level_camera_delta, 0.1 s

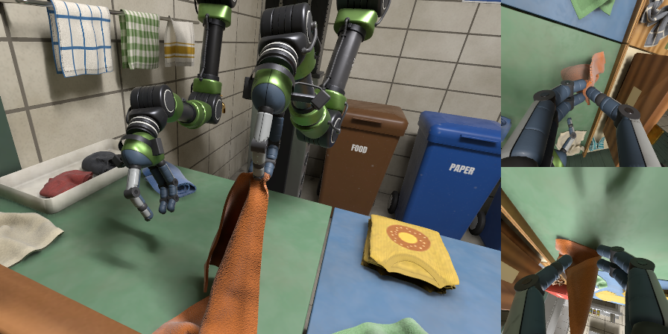R -159 329 472, 32 86 -40, 39 26 88, 36, tips 0 -27 146, 12 26 147, -12 26 146. L 31 187 395, -6 96 -26, -23 -27 -94, 0, tips 0 11 146, 12 -6 147, -12 -6 148. Base. Camera 1273, 4 43 90, 100 -8 0

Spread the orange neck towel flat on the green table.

R495500512499501489499t500500500i500500500m500500500 L490454513493501502500t500486494i500509496m500511495 B500500500
